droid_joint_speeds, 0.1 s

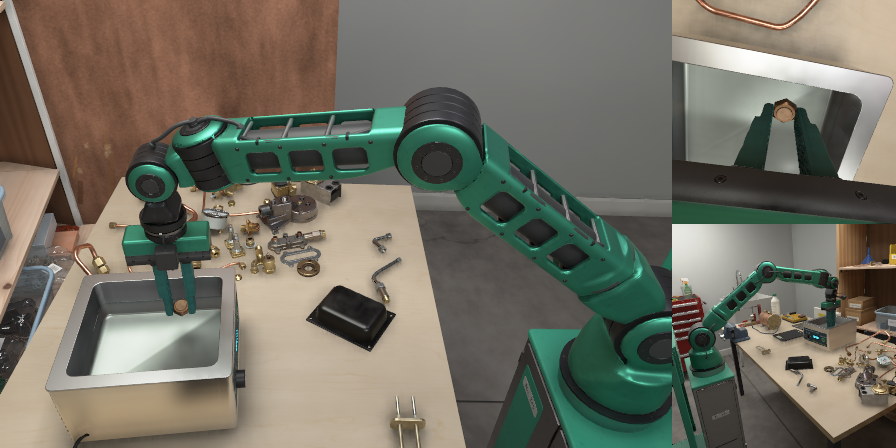R joints 6 48 -6 61 -16 70 -94, 1012 -152 128, 0 2 -100, -99 -15 0, 26. Camera 774 501 830, -3 -79 -62, -100 1 4

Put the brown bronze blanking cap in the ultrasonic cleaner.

[-0.03, 0.11, -0.05, 0.09, 0.00, -0.20, -0.01, 1.00]
